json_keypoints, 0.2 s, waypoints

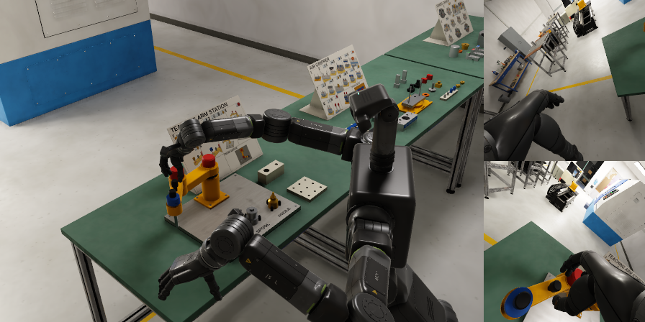R 667 -97 286, 0 0 -100, 87 -50 0, 46, tips 15 16 124, 24 77 125, 7 77 125, -10 40 66, -22 39 59. L 402 479 382, 0 0 -100, -100 1 0, 96, tips 15 12 123, 21 -106 124, 4 -106 125, -13 -107 122, -28 -104 102. Base. Camera 83 1227 1234, 21 -82 -53, -97 -23 -3
{"right": {"points": [667.4, -97.7, 405.8, 638.4, -80.9, 286.0, 695.4, -113.8, 285.7], "thumb": [14.9, 16.0, 124.2], "index": [23.6, 76.9, 125.1], "middle": [6.7, 76.7, 125.4], "ring": [-9.8, 39.8, 66.1], "little": [-21.5, 39.3, 59.3]}, "left": {"points": [402.2, 478.5, 502.0, 344.4, 479.2, 381.9, 460.4, 478.3, 382.1], "thumb": [15.0, 12.0, 123.1], "index": [21.1, -105.7, 124.2], "middle": [4.0, -106.2, 125.3], "ring": [-12.6, -106.9, 121.5], "little": [-28.1, -104.4, 102.2]}, "base": [0.0, 0.0, 0.000]}

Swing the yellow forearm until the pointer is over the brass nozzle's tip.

{"right": {"points": [666.8, -98.2, 395.8, 642.0, -83.9, 276.0, 690.6, -111.9, 275.7], "thumb": [14.9, 20.9, 124.2], "index": [23.6, 73.0, 125.1], "middle": [6.7, 71.8, 125.4], "ring": [-9.8, 39.7, 66.1], "little": [-21.3, 39.3, 59.1]}, "left": {"points": [402.2, 478.5, 502.0, 344.4, 479.1, 381.9, 460.4, 478.3, 382.1]}, "base": [0.1, -0.3, 0.000]}
